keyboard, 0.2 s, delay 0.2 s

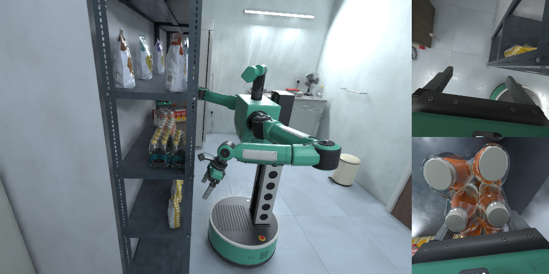R -296 482 1551, -1 100 0, -82 -1 -57, 90. L 32 569 775, -39 92 -3, -5 1 100, 110. Base. Camera 1518, 2 38 92, 100 -6 0

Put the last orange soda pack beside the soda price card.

R> d45 r1 s8 e6 x10 L> d1
